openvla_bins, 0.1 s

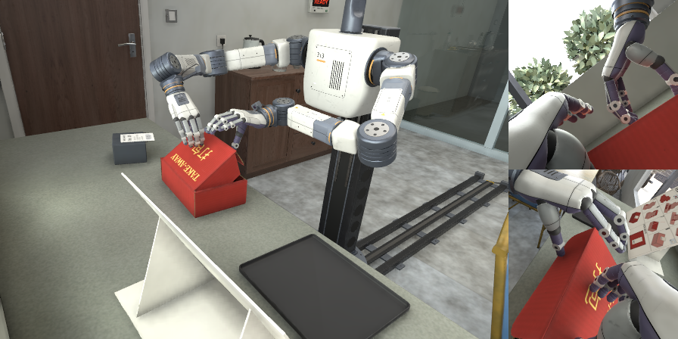R -183 -100 1100, 8 85 52, 50 42 -76, 64, tips 15 7 124, 21 86 126, 4 86 125, -12 86 122, -28 89 109. L -96 -86 1046, -63 78 -6, 54 49 68, 96, tips 15 14 123, 21 -104 125, 4 -106 125, -12 -106 122, -28 -103 103. Base. Camera 1366, 6 -90 -44

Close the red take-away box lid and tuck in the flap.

129 130 130 128 128 128 171 128 128 128 128 128 128 128 128 128 128 128 128 128 128 128 126 133 129 128 128 128 255 128 128 128 128 128 128 128 128 128 128 128 128 128 128 128 128 128 128
